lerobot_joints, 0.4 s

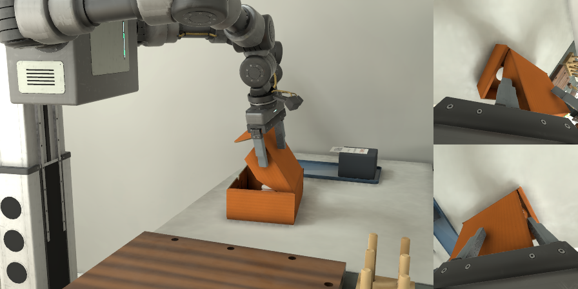R joints 98 9 -108 94 -59 -1 15, 546 -14 159, 15 21 -97, -32 -91 -25, 90. L joints 92 43 -110 109 -43 -3 -11, 533 180 139, 19 -45 -87, 22 -85 48, 0. Torso joints 776. Base. Camera 679 -1144 410, -23 95 -20, 97 23 0
{"right_j1.pos": 97.5, "right_j2.pos": 9.3, "right_j3.pos": -108.4, "right_j4.pos": 93.9, "right_j5.pos": -59.3, "right_j6.pos": -1.2, "right_j7.pos": 14.6, "right_grip.pos": 82, "left_j1.pos": 92.4, "left_j2.pos": 43.2, "left_j3.pos": -110.2, "left_j4.pos": 109.2, "left_j5.pos": -42.7, "left_j6.pos": -3.0, "left_j7.pos": -11.2, "left_grip.pos": 0, "t1.pos": 775.8, "forward.pos": 0.0, "left.pos": 0.0, "turn_left.pos": 0.0}

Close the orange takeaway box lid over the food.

{"right_j1.pos": 94.0, "right_j2.pos": 11.3, "right_j3.pos": -109.3, "right_j4.pos": 97.9, "right_j5.pos": -55.4, "right_j6.pos": -5.9, "right_j7.pos": 11.1, "right_grip.pos": 81, "left_j1.pos": 87.5, "left_j2.pos": 45.2, "left_j3.pos": -110.7, "left_j4.pos": 108.6, "left_j5.pos": -37.6, "left_j6.pos": -2.7, "left_j7.pos": -19.1, "left_grip.pos": 0, "t1.pos": 775.8, "forward.pos": 0.0, "left.pos": 0.0, "turn_left.pos": 0.0}
